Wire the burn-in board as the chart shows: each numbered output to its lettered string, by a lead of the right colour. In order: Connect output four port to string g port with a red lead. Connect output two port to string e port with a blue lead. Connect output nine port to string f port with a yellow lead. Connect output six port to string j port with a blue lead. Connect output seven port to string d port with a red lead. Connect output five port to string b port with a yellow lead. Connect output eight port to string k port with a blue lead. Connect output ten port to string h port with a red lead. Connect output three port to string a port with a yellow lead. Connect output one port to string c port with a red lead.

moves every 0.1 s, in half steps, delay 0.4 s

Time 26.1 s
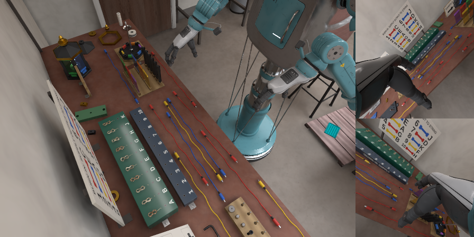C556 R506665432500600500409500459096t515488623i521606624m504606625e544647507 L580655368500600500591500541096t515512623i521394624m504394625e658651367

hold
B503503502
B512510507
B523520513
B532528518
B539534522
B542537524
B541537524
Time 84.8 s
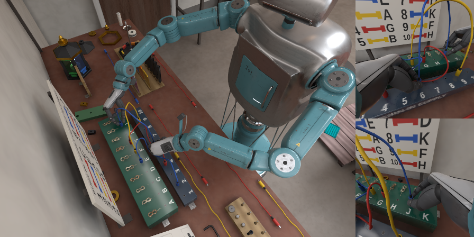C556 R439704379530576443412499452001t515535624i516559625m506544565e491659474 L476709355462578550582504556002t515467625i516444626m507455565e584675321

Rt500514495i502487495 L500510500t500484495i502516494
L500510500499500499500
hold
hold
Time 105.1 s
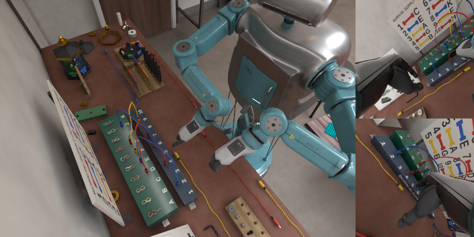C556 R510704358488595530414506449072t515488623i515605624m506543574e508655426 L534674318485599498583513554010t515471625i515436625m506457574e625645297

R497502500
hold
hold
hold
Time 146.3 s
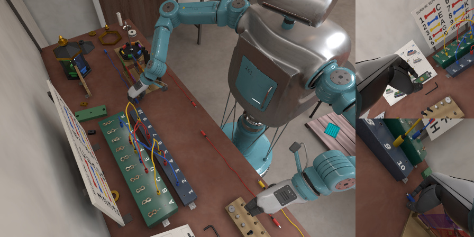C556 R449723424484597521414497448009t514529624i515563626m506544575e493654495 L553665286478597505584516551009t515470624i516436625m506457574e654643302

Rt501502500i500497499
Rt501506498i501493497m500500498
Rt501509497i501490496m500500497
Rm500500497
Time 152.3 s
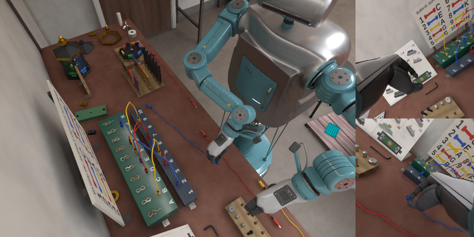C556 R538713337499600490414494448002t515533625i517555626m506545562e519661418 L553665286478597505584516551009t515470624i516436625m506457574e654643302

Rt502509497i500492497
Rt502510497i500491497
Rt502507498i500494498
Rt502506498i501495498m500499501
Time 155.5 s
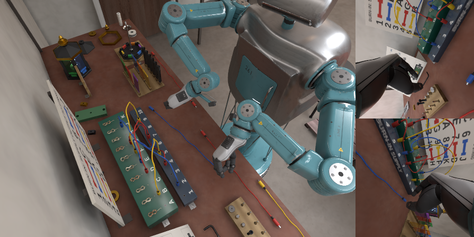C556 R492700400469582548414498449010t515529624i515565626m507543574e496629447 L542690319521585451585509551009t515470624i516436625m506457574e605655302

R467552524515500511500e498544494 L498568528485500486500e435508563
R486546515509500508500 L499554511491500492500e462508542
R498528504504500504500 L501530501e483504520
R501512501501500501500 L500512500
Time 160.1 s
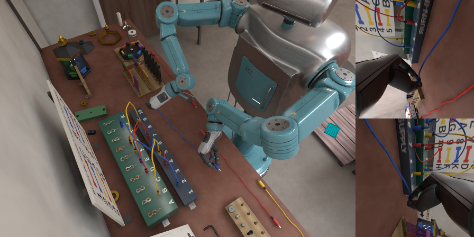C556 R468709409452576545431498428002t515533624i516556626m507545565e490639466 L535709335541575448578502563002t515465624i516442626m507456566e570639324

R456426505472508474500t501506498i501495498 L451428514530502522500
R456432505473508476500t501506499i501494498m500499500 L448432517531502523500
R456438505472508477500m500499501e508488533 L448438520531504523500
R454446503472510477500 L446446524530504522500
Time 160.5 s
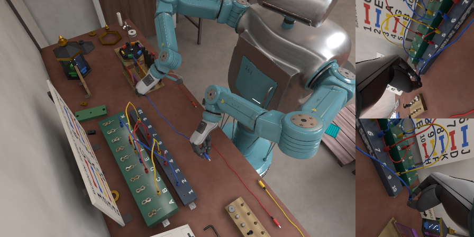C556 R460692410471590531426499433002t515534624i516557626m507545565e490630481 L524692338526590466579501562001t515465624i516442626m507456565e578627319

R456452502472510477500 L445454525530502522500
R456462499470508478500 L442462528530502522500
R456468496469510480500 L442468531530502522500i501508497
R456476493469510480500 L440476538530502522500t501492498i502509497m500500499
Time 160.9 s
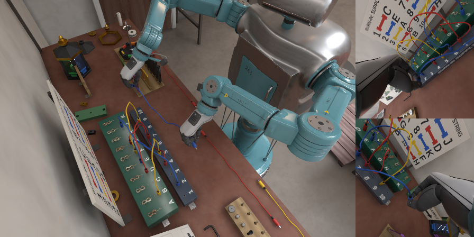C556 R451678410490599513422500438002t515534625i516557626m507544565e492627490 L513678343510599487580500560001t515465624i516442626m507456566e582623315

R458482492469510480500 L437482540531502523500t501490497i502510497m500500498
R458492489470510481500 L435492542530502524500t501489497i502510497
R458500486470510481500 L435502542528502523500t501488496i501512496m500499498
R464514481468508483500 L434520546530502522500t502487496
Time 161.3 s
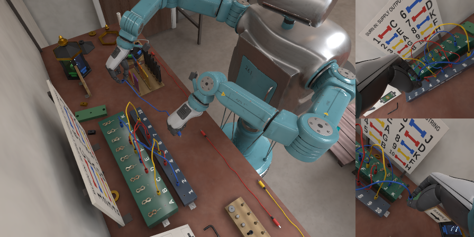C556 R443670409506599491418500443002t515534625i516557626m507544565e492628492 L499670350494599509581499559001t515465624i516442625m507456566e582625316

R469528474468508483500 L432538547530502522500
R478546469471506486500e494536481 L436558546527502519500m500500499e476558521
R488560465477504489500 L444576539522500515500e479560524
R499570463482502492500t500507498i501493498 L454590533516500512500e479566527
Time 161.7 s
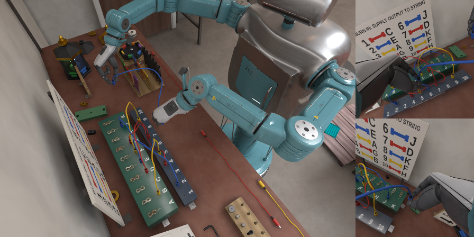C556 R435669405519593468414500449002t515534625i516557626m507544565e491632490 L485669360479593531582500557001t514465624i516442625m507455564e577631318

R505578463486502494500t500506498i500494498 L463596530512500511500e483570529
R505578466489500494500 L467596526511500509500e485568532
R506576471490500495500i501494498 L472592525509500508500e488562535
R505566479 L482578519e491548529
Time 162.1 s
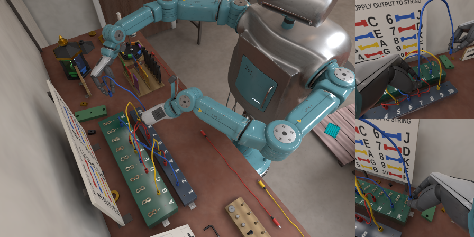C556 R431679397527582450412500452002t515534625i516557626m507544565e490640486 L471682370469583547582499557001t514464624i516442625m507455563e571643323

R505552488 L491558511
R503528495 L498534504
R501510499 L501514501500498500500
hold
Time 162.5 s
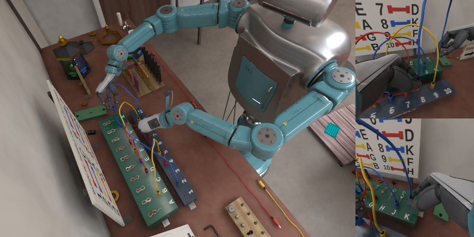C556 R432695390531577444412500452002t515534624i516557626m507544565e490651481 L464701375464577553583499556001t514464624i516442625m507455563e568657330

hold
R499506499 L501508499
R497512500t501507498 L501512499t502490497i502510497
R500514500i501493498 L501514499t502488496i502512496
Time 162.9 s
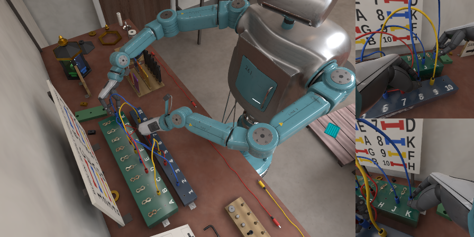C556 R433700389530577444412500452002t515534624i516557626m507544565e490655479 L464707376464577553582500557001t514464624i516442625m507455563e567661333

R500512500m500501499 L500512500t502486496i502513495
R500510500 L500512500t502485495i502515494
R500508500 L501512499t503485495
R500510500 L501512499
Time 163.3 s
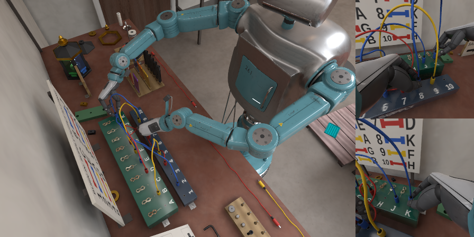C556 R433702389530577444412500452002t515534624i516557626m507544565e490656478 L464708376464577553582500557001t514465624i516442626m507455563e567662333

R500510500t500508498 L501512499
R500512500t500509497i501491497m500500499 L500514500
Rt500510497i502490497 L500514500
R500510500t500512496i502488496
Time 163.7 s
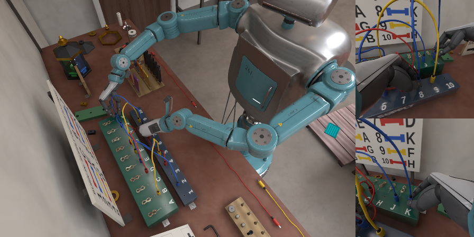C556 R433704389530577444412500452002t515534624i516557626m507545565e491657478 L464710376464577553582500557001t514465624i516443625m507455562e567663334

Rt500513496i502487495m500500499
Rt500514495i502485494
hold
Rt501517494i503483493 L500514497t502482494i503517494
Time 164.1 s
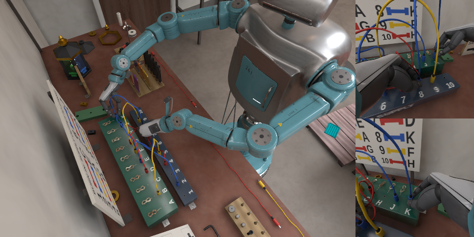C556 R433704389530577443412499453001t516534624i516557626m507545564e491657478 L464710377464577553582500557001t515465624i516443625m507455562e567664334

R503514500t501523491i504478490 L502518496t503476490i504522490
R503520500t501524490i504477489 L502522496t503475490i505523490
R501522501 L503524497i504524489
R501526501 L503528497
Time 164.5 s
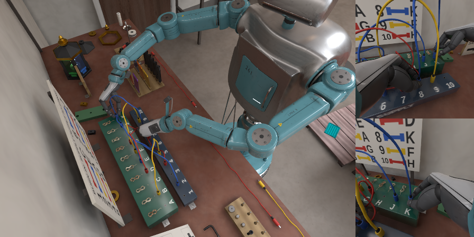C556 R432704389530577443412499453001t515534624i516556625m507545563e491657478 L464710377464577553582500557001t515465624i516443625m507455562e567664334

R501528501 L500532497
R501530499 L500534497
hold
hold
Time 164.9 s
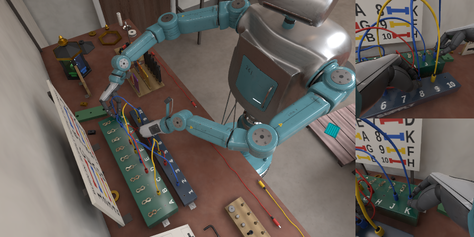C556 R433705390530576443412499453000t516535624i518556625m507545563e491658478 L464711376463576553583501557000t515464624i516443625m507455562e567664334

hold
hold
hold
Rt502522491i502476489
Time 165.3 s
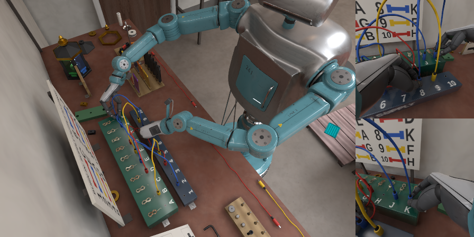C556 R433706390530576443412499453000t516536623i518556626m507545563e491659477 L464712376463576553583501556000t517464624i517443625m507455562e567665334

hold
R501518499t501514495i501485494 L501520499t501477491i503522490m500500501
R501512499t500502499i501497499 L501512499t500486495i502513495m500502503
R501504501t500499500i501501500 L501504499t499500499i499500499m500502509
R501500501t500499500i501501500 L499498499t498507500i497493500m499500508
R498492504t500498500i500501500 L502494493500500500500t498507500i498493500m499499508
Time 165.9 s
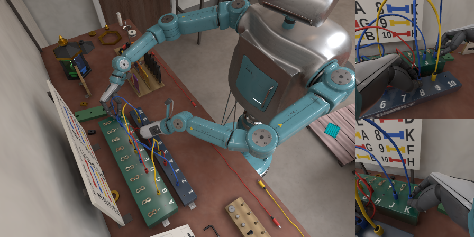C556 R433706390530576443412499453000t516536623i517556626m507545563e491659477 L464712376463576553582501557000t517464624i517443625m507455562e567666334

R492484512t500498500i500502500 L508488485499500501500t498507501i498493500m500500504e508488482
R487472522499500501500t500495500i499505499m500499503 L517482480497500503500t499503500i498498500m500500505e514486474
R488454532495500510500t500497501i498505500m500499507 L526474485493500504500t500501500i499500500m500500504e520486466
R492438536493500519500i497504500m500498507 L537466494486500505500t500499500i500501500
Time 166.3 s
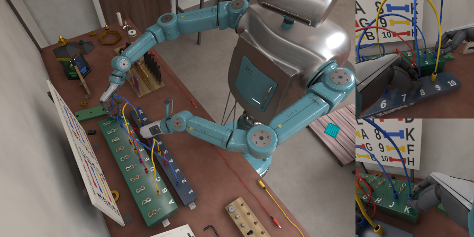C556 R433706390530577444412500453003t516534623i518559626m507545563e491659478 L464712376464577553582500557002t516466624i517440625m507457570e568665334

R497436535490500528500m499500506 L542468508483500505500
R502438533488500532500t500499500m499500502e512478567 L544472520481498503500
R505440530490502533500m500500502e515472565 L544476525479498500500m500500499
R510440529494504535500m500500502 L545470524478498496500m500500498
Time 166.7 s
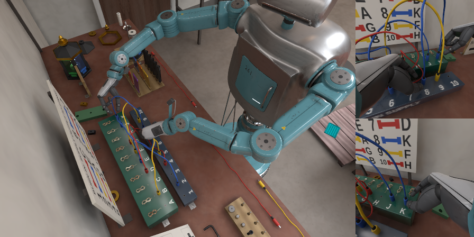C556 R430700394528577443412497453008t516530624i518563625m507544566e491656482 L467709373463577551582503557011t515472624i515435626m506456577e570663329

R514438528499504535500 L550464520475498493500
R522440528504506531500m500500502 L553462512474496491500m500501498
R535448530509508525500e524494554 L554462503477496489500e495456494
R545456535513510521500 L554466495479496489500e498454491
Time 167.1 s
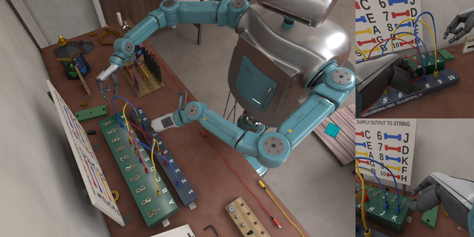C556 R430686401510577437415473454010t516529624i515565626m506543571e493651497 L477702375460583539582513556010t515471625i515436625m506456577e573660324

R557468540520512514500m500501501 L552472483484498488500
R575480543527512506500 L551478473487498488500
R587492540530512497500 L549486465491500490500
R591502536532510493500 L543492461495500491500
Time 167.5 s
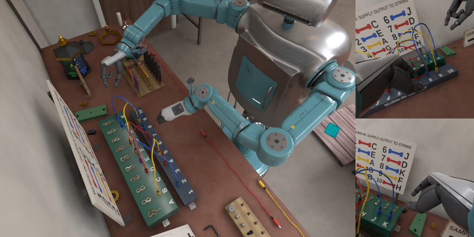C556 R434674407489578439421455457010t516529624i515565626m506543574e497645508 L488694377464591522581519556010t515471625i515436625m506456575e572653323

R594512521535508491500 L541492458498500491500
R596522503537506494500 L542492457498500491500e539482468
R596530481537504496500 L541494458498500491500e540480467
R591534464537504499500e452488419 L540494461498500491500
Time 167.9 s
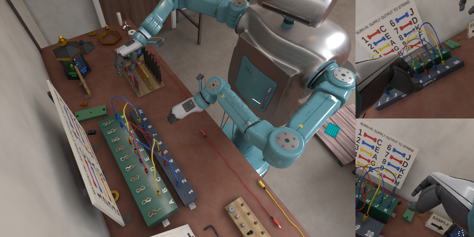C556 R448669417479586454420458457010t516529624i515565626m506544575e503644518 L499690372470595512581518555010t515471625i515436625m506457575e575647319

R585538448537502502500e444488392 L537496464498500494500
R579540438534498505500e449490371 L533494465498500494500
R573542432532498506500e459488357 L532496469498500494500
R571542429529498509500e473490347 L530494471498500494500
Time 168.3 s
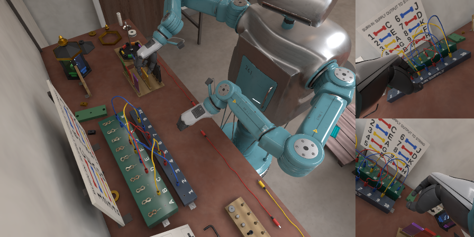C556 R469673419480595478417471453010t516529624i515565626m506544575e501642515 L508688363476596511582515555010t515471625i515436625m506457575e584643312

R571542429529498509500e489498344 L532496469498500494500
R572544430529496509500e508486343 L533494468498500494500
R572546433531494510500e526464346 L535494467498500494500
R572544436532494512500e544462348 L535492467498500494500
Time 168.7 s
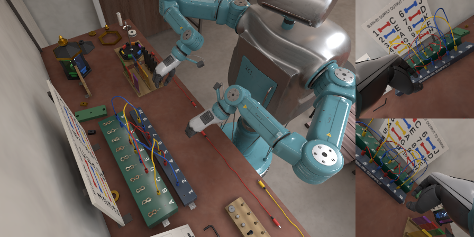C556 R485681408476597501417480447010t516529624i515565626m506544575e491639490 L516687356480597509583512555010t515471625i515436625m506457575e592641306

R573546435532494512500e561468355 L536492465498500494500
R573548438532494512500e572506364 L539494463498502491500
R574550439532492512500e570554386 L542494457498502491500
R575554443532492512500e574580402 L545492454496500493500
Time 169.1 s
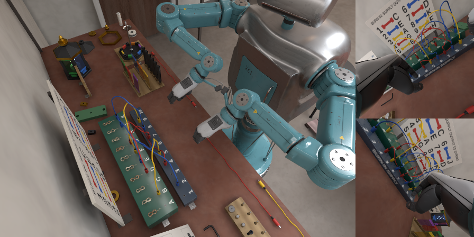C556 R500690394468592521420486442010t516529624i515565626m506544575e492636456 L523686349484598507583510554010t515471625i515436625m506457575e600640303

R571556450529492514500e581564414 L554488446495500491500
R565558461526492514500e585546427 L564488440495502488500
R547550477519494512500e569532452 L566488436495502488500
R530544495508496509500e545524473 L563490438496500490500
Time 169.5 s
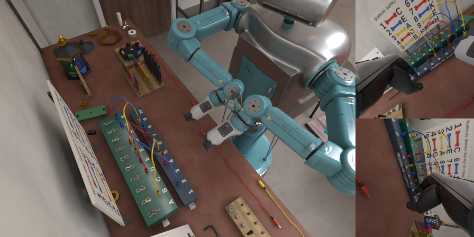C556 R515700382459581541424494436010t516529624i515565626m506544575e506637427 L532684341489599506584506553010t515471625i515436625m506457575e611638299

R515534505502498506500 L551492449496500490500
R507524505503500503500 L539494463
R504514502501500501500 L521496479499500496500
hold
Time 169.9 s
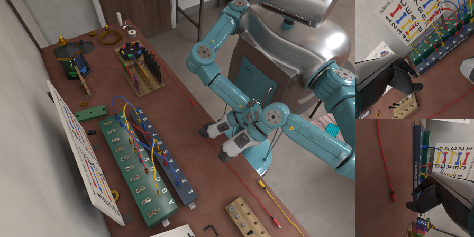C556 R528711374449567554427499432010t516529624i515565626m506544575e523649412 L545682328496600502585503553010t515471625i515436625m506457575e629637297

L501500499499500499500
L500500500
hold
R500506500499500501500
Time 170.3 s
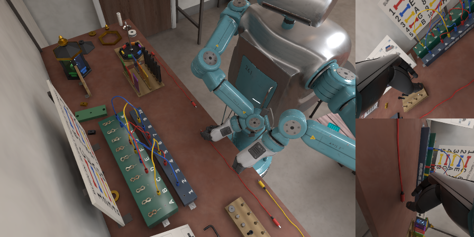C556 R531716375446564555427498431010t516529624i515565626m506544575e527652410 L554680320500600500585499552010t515471625i515436625m506457575e640637298

R500514500
R500520500499500501500
R501522501
R501520501e503522503
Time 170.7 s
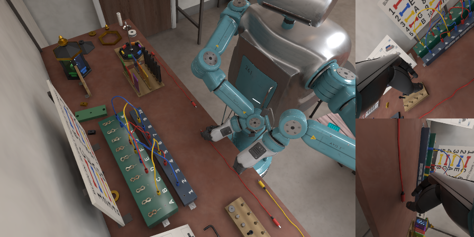C556 R531717375446564555428498431010t516529624i515565626m506544575e527652410 L554680319501600500585499552010t515471625i515436625m506457575e640637298

R501516499e503522503
R500512500e501516501
R500510500500500500500e501512501
R500506500
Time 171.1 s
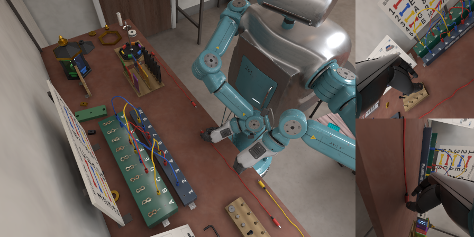C556 R531720375446564554428497431010t516529624i515565626m506544575e528655410 L554680319501600500585499552010t515471625i515436625m506457575e640637298

hold
hold
Rt501504501i500494500
hold
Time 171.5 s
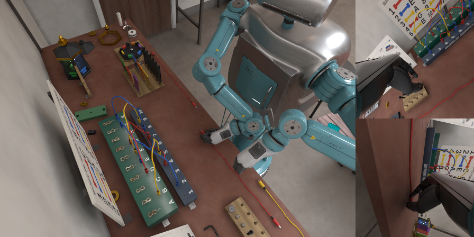C556 R531723375446564554427496431010t515529624i515565626m506544575e529658411 L554680319501600500585499552010t515471625i515436625m506457575e640637298

Rt501505500i501493500
Rt501507500i501493500
Rt501507500i501493500
Rt501503499i500496499
Rt502506498i501493497m500500498
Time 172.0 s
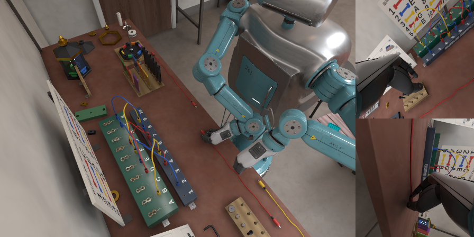C556 R531723375446564554427497431007t514531625i515561626m506544575e529659411 L554680319501600500585499552010t515471625i515436625m506457575e640637298

Rt502510496i502489495m500500497
Rt503512496m500500497
Rm500500497
Rt502510497m500500497
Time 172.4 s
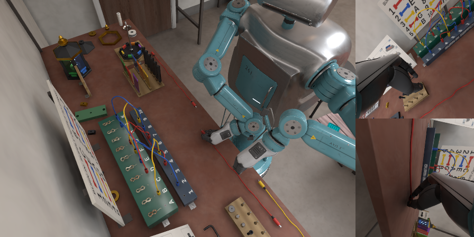C556 R531723375446564554427496431002t514534626i516558627m506544575e529659411 L554680319501600500585499552010t515471625i515436625m506457575e640637298

hold
Rm500500497
R500498500t502511497i502488496m500500497 L498500504495500497500
R499490501t502512496m500500497 L496500514482500489500
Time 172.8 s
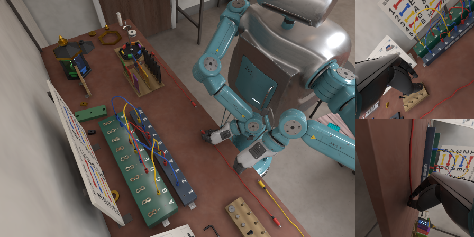C556 R531723375446564554427496431001t514534624i516557626m507544571e529659411 L554680319501600500585499552010t515471625i515436625m506457575e640637298

R497482505t502508498i502491497m500500497e495478497 L493502522473500484500
R495480507t501505499i501494498m500500497e495470497 L491504526468500483500
R492480512e490472501 L494510527467500481500
R486480526m499500500e477472510 L494520527467500481500
